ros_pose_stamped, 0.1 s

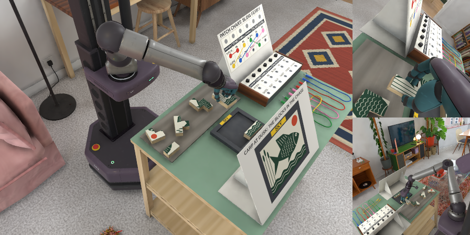R 506 168 826, 1 0 -100, 11 99 0, 25, tips 15 26 125, 24 66 126, 6 66 125, -10 43 56, -22 42 51. Base. Camera 955 -614 1725, -43 48 -76, 74 68 1
pose: {position: {x: 0.5055, y: 0.1682, z: 0.8259}, orientation: {x: 0.054, y: 0.999, z: -0.001, w: 0.004}}
gripper: {position: 0.0247}
thumb: {thumb_x: 0.0151, thumb_y: 0.0263, thumb_z: 0.1246}
index: {index_x: 0.0240, index_y: 0.0656, index_z: 0.1256}
middle: {middle_x: 0.0065, middle_y: 0.0664, middle_z: 0.1253}
ring: {ring_x: -0.0104, ring_y: 0.0426, ring_z: 0.0556}
little: {little_x: -0.0219, little_y: 0.0415, little_z: 0.0506}
base: {forward: 0.0000, left: 0.0000, turn_left: 0.000}

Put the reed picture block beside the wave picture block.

pose: {position: {x: 0.5716, y: 0.1164, z: 0.8260}, orientation: {x: 0.041, y: 0.999, z: 0.000, w: 0.010}}
gripper: {position: 0.0098}
thumb: {thumb_x: 0.0160, thumb_y: 0.0408, thumb_z: 0.1208}
index: {index_x: 0.0229, index_y: 0.0580, index_z: 0.1238}
middle: {middle_x: 0.0061, middle_y: 0.0614, middle_z: 0.1238}
ring: {ring_x: -0.0106, ring_y: 0.0428, ring_z: 0.0554}
little: {little_x: -0.0215, little_y: 0.0415, little_z: 0.0505}
base: {forward: -0.0002, left: 0.0000, turn_left: 0.000}
